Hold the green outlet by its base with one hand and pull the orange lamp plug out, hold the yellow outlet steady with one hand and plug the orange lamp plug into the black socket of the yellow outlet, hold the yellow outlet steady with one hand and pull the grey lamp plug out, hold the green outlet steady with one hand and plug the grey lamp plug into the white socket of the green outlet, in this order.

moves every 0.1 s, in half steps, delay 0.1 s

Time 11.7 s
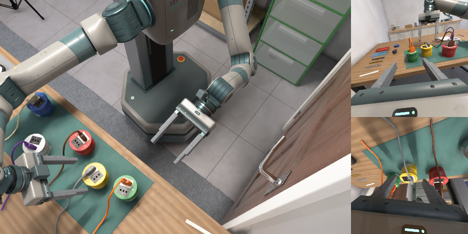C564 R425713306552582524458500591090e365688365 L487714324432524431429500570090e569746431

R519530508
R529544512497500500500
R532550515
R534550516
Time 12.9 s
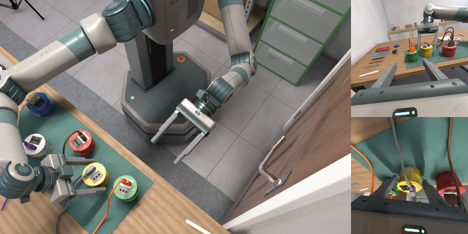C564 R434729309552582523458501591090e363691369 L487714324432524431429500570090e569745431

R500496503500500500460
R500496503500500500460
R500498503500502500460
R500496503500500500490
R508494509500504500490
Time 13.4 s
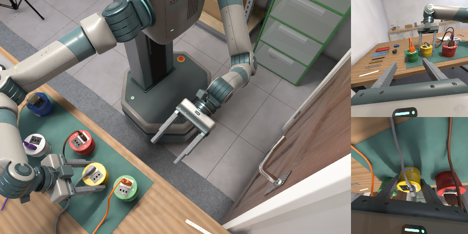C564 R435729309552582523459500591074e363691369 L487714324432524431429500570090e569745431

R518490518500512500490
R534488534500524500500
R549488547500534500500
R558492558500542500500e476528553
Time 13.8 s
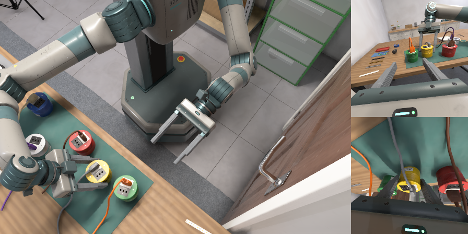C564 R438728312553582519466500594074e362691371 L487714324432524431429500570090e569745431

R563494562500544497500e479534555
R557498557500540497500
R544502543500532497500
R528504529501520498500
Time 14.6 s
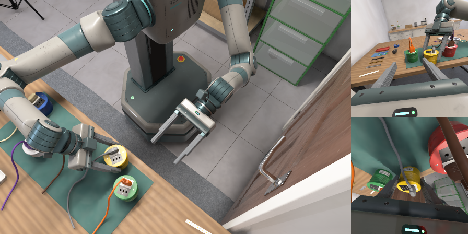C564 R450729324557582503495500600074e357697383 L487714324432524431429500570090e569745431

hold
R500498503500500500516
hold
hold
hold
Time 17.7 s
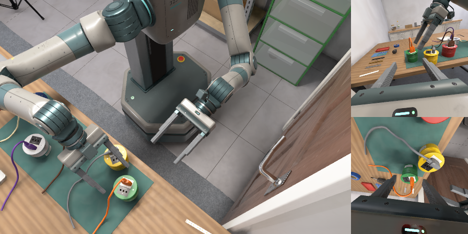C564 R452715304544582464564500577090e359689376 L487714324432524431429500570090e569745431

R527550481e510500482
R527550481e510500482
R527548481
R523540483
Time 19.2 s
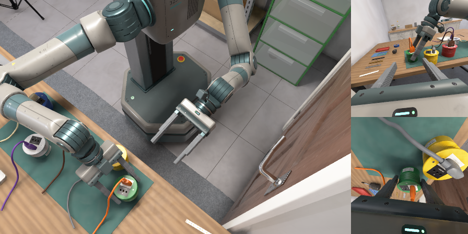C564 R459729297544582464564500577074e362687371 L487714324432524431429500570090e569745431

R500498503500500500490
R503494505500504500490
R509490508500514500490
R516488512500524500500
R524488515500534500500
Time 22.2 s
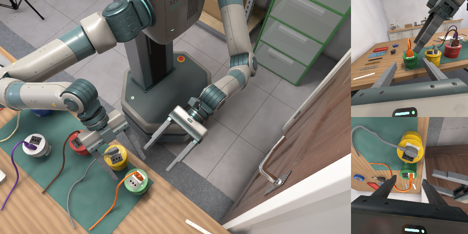C564 R463710311538579453578500563090e363688369 L482717319432524431429500570090e568742428

R499464507495476496500 L470514477e484482481
R499480504497488497500
R502490504
hold
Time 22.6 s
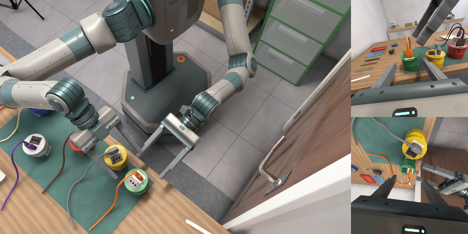C564 R462704312548577457567500575090e361690372 L476720314433525430428500570090e566738424

hold
hold
Le510488495
Le530470489
Le548452484
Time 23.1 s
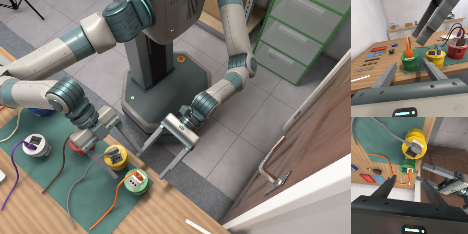C564 R462704312548576457567500575090e361690373 L475720314433525430428500570090e566738424

Le555442482
Le555434479
L500496503e550432479
R499498502500500500460 L500498500e544432480
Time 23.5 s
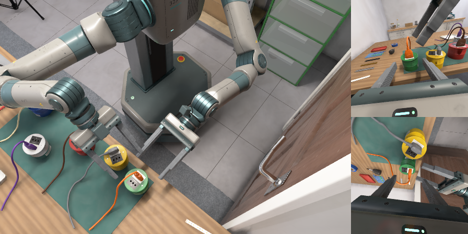C564 R462704312548576457567500575090e361690373 L475720314433525430428500569090e574730421

R499496502500500500460 L491506492e520446480
R500498503500500500460 L482514482
R508510497500500500481 L471522472499502502500
R515524489 L465526467
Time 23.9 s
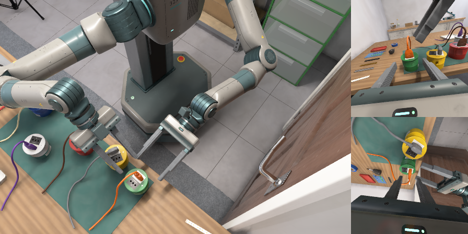C564 R462704312548576457567500575035e361690373 L474721312433525430428500570090e579721418

R523534483 L463528466
R525536480 L465526467
R524536481 L468524473
R523534483499500502500 L474518478
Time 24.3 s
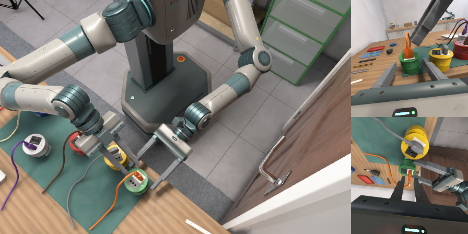C564 R465709309548577457566500575030e362689371 L469726306432524431429500570090e572720415

R520530486 L483512486
R518524489
R511514494500500500500
R505506497
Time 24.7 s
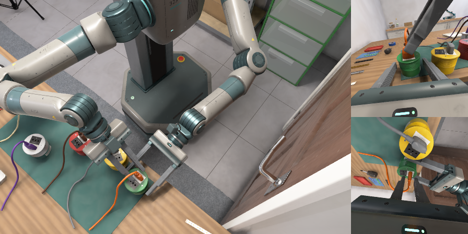C564 R469714306548577457566500575030e363687369 L465729303432524431429500570090e567719413

hold
hold
R500498503
hold
R500498503500500500470 L500498503500500500460
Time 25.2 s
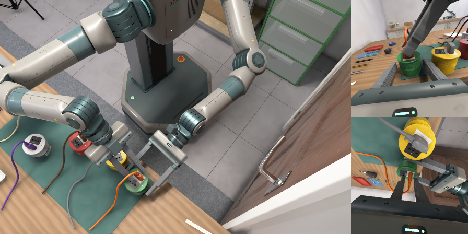C564 R469716305548577457566500575030e363687368 L465729303432524431429500570090e567719413

L500498503500500500460
L500498503500500500460
hold
hold
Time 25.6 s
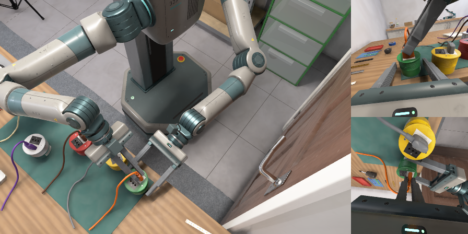C564 R469716305548577458566500575013e363687368 L465729303432524431429500570090e567719413

hold
L500496503498500499490
L500496503498500499490
R500496503 L500498503498500499490
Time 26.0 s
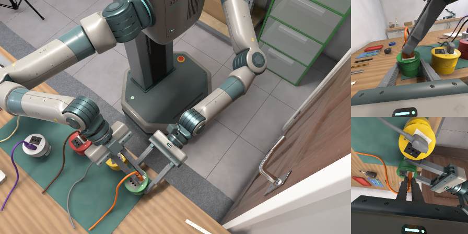C564 R469716305548577458566500575013e363687368 L465729303432524431429500570069e567719413

R502490504 L500500503
R503484503e505504491 L500504503
R503474503 L500506503
R503464503
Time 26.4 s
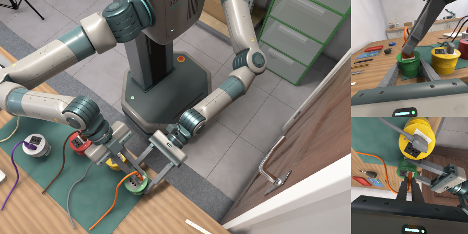C564 R469715305547577458567500575013e363687368 L465729303432524431429500570069e567719413

R503454503 L500508503
R502446504
R500442503 L502514501
R499452504 L500506503
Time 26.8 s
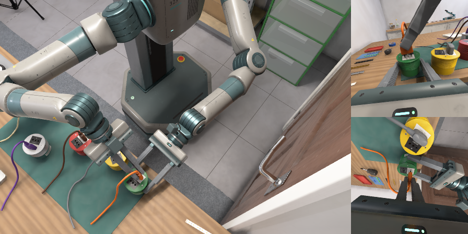C564 R470709305548577457566500575013e365686366 L465729303432524431429500570069e567719413

L499498502
hold
hold
hold
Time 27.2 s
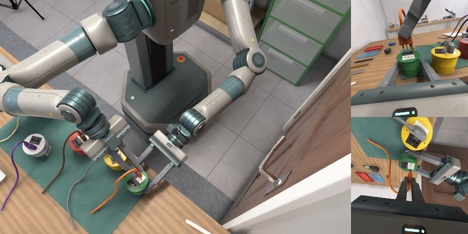C564 R470705305548577458566500575013e365686365 L465729303432524431429500570069e567719413

R496466505498490499500 L499498502500498500521
R492436506498482499500 L502496504e501494498
R487416510498470499500 L513480516e517496504
R484418513500462500500 L528462532e538498511
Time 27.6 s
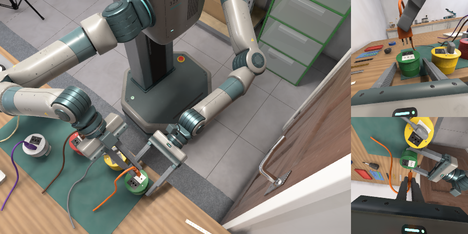C564 R469700306551576460562500578013e365686365 L465729303432524431428500570090e567719413

R483438514498454499500 L545444546
R478462516500450497500e504510498 L550434559500502500500
R476482516500450497500 L538436569500506500500
R474490518500450497500 L510444580500512500500
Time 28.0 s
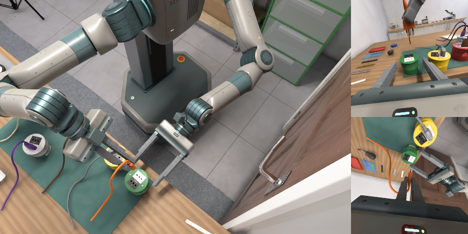C564 R466691308560576474540500592013e366685364 L472721310432524430428500570090e575720416

R476496519500448497500 L470464593500518500500
R474496518498448499500 L437478601500524500500
R474496518498448499500 L423492592500526500500
R473498516498448499500 L425496575500522500500e489490488
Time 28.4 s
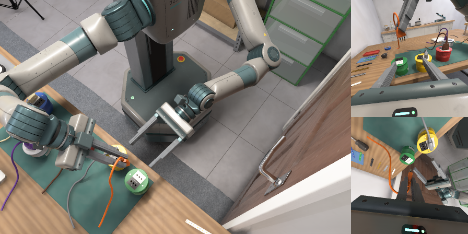C564 R461690310566575493512499599013e366687364 L467715324426525437435500576090e581719419

R473500516500448497500 L448498548500516500500
R472506518500450497500 L472498526
R472526518500452497500
R474550518498454499500
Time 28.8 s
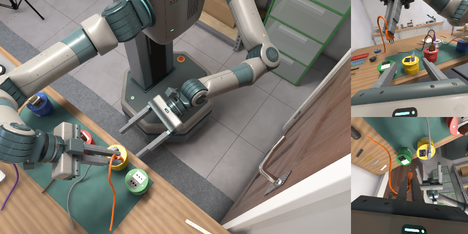C564 R457691312566574512483499599013e368685362 L459715332421525444442500581090e580718417

R477574514498460499500
R481582513500468500500
R487562510500480500500
hold
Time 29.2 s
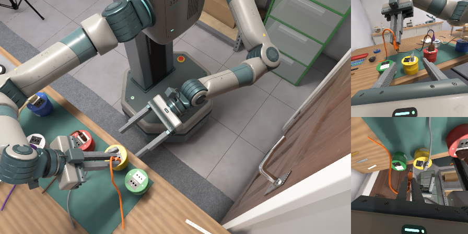C564 R453703314563573526462500592013e368685362 L459715332421525444442500582090e580717417

R497510503
hold
hold
hold
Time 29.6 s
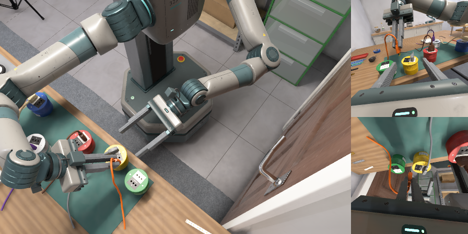C564 R453706314562574528459500591013e367686362 L459715332421525444442500582090e580717417

R502506507 L487512494
R501514511 L473526485
R500516518 L461538477
R496512523501498498500e494514510 L457542473499498502500
R492506528e490520518 L458544475
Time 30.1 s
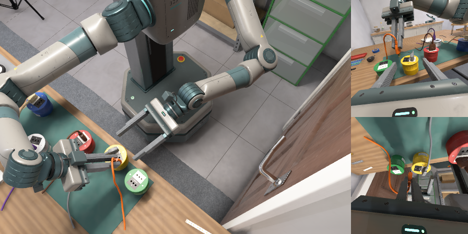C564 R453708315562574528459500591013e366686363 L456718330421525444442500582090e577718416

R492502530 L460540476
R491498529500500500500 L466534478
R492498525 L470530482
R494498519 L481520489
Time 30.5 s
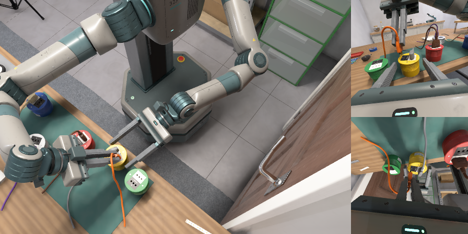C564 R452709320562573528459500591013e365689366 L449726325421524444442500581090e569721415

hold
hold
hold
hold
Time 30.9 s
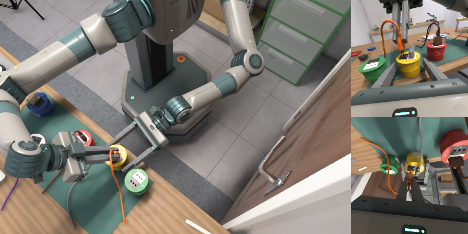C564 R451709322562573528459499591013e364690368 L447728323421524443442500581090e566722414

L500498503500500500460
L500498503500500500460
L500498503500500500460
L500498503500500500490
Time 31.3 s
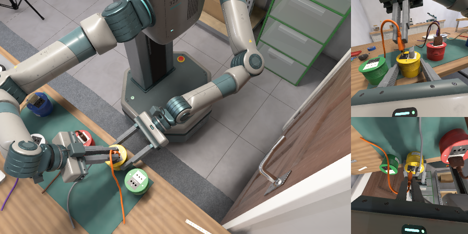C564 R451709322562573528459499591013e364690368 L447728323421524443442500581069e566722414

L500498503500500500490
L500498503500500500490
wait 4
R499500502499500502500
R499502502499500504500
R499510502
R499516502
R499526502
R499532502
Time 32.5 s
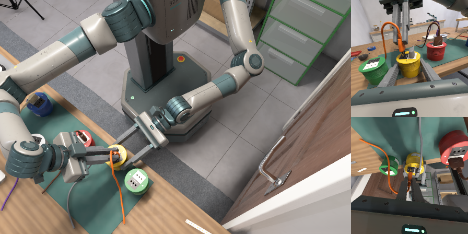C564 R451710321561574528459499591013e364690368 L447728323421524443442500581069e566722414

R499538502
R499538502
R499534502
R499532502
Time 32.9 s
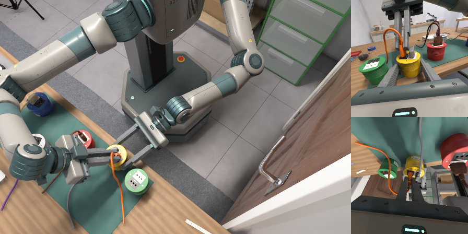C564 R451714322561574529458499591013e363690369 L447728323421524443442500581069e566722414

R499530502
R499522502
R499508502
R499496502
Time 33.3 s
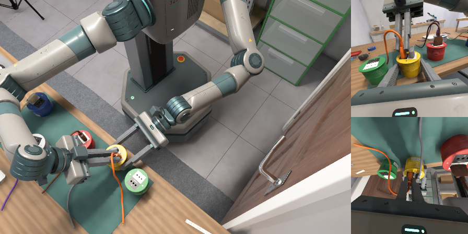C564 R451716322562573528458500591013e363690369 L447728323421524443442500581069e566721414

R499492502
hold
hold
hold
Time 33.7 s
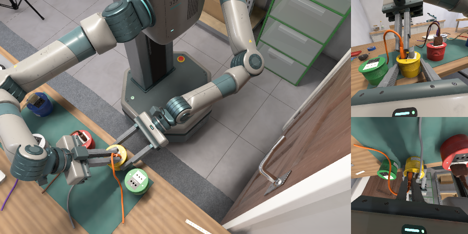C564 R451715321561574529459499591013e363690369 L446728323421524443442500581069e566722414

hold
hold
R499494502500500500510
R499494502500500500504
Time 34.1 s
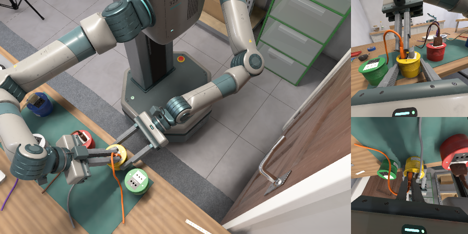C564 R451715322561574528459499591013e363690369 L446728323421523443442500581069e566722414

hold
hold
R497496500497500503500
R485490495493500515500
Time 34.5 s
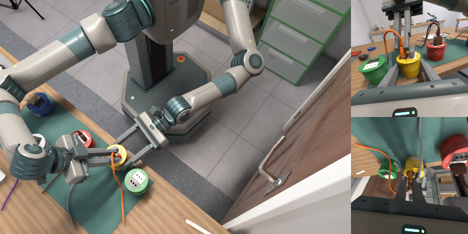C564 R450715321561574528459499591016e363690369 L447728323421524443442500581069e566722414

R472480489486500525500e510492482
R462474486483500535500
R459472489480500541500
R465482504479500546500
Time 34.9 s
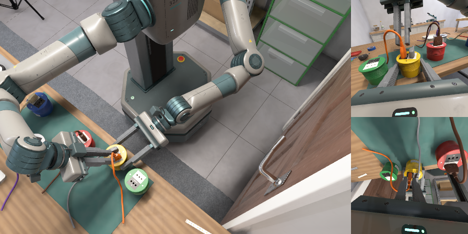C564 R446712319550584522459500591017e364689367 L447728323421524443442500581069e566722414

R472490521479500546500
R480498533480500541500
R486500535483500535500
R491502526489500525500
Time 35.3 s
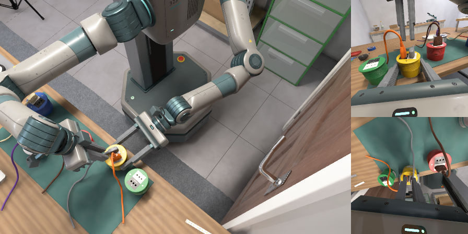C564 R441711322528595512459501591017e366685364 L447728323421524443442500581069e566722414

R495500515
hold
hold
hold
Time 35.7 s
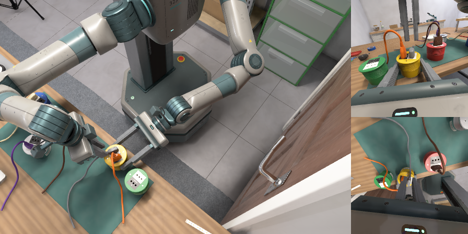C564 R441711324520598508459501591017e366684363 L447728323421524443442500581069e566722414

R509506508
R515514513501500498500
R521518515
R522520514
R524518512
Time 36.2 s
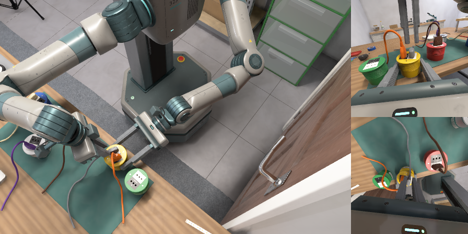C564 R443713325520597509459500591017e366684363 L447728323421524443442500581069e566722414

R524518512
R521518513
R519516511
R513510509
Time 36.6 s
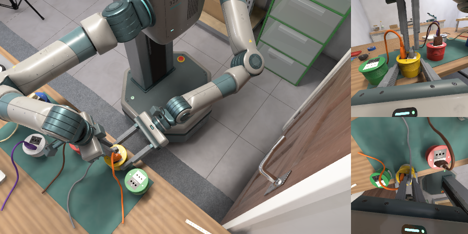C564 R446716327521597509459500591016e367684363 L447728323421524443442500581069e566722414

hold
R505502504
hold
hold
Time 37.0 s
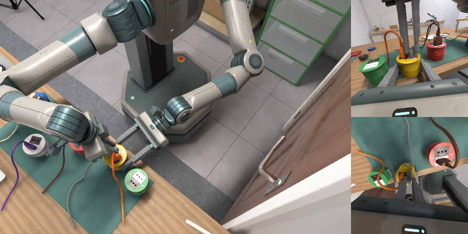C564 R448718328521597509459501591017e367684363 L447728323421523443442500581069e566722414

hold
R502500504500500500483
hold
hold
L500498503501500498500
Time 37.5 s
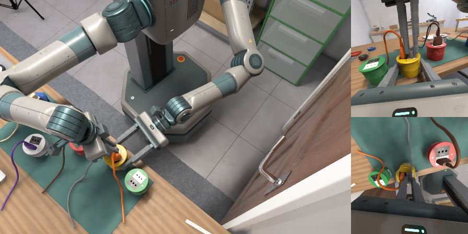C564 R448718328521597508459501591013e367684363 L447728323421523443442500581069e566722414

R502496504 L500500503
R500492503 L499502502
R502484501 L499506502
R502474501
R503464503e509500487 L502508501
